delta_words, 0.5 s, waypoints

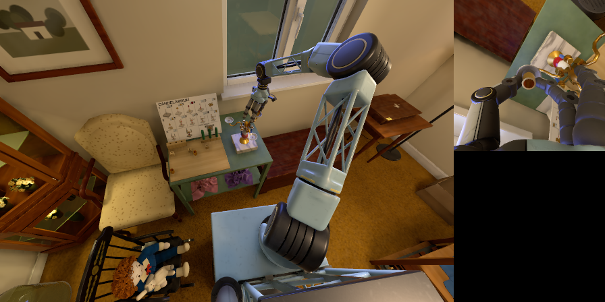R 206 711 832, 1 100 0, -72 1 -69, 20, tips 0 -24 175, 30 95 176, 0 19 176, -30 97 176. Base. Head -7 54. Camera 1740, 0 81 58, 100 0 0

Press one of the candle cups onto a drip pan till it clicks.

R left 2 up 2 near 1 tipaway 1 tipright 1 close 15t500520492i500500500m500471487r500500500
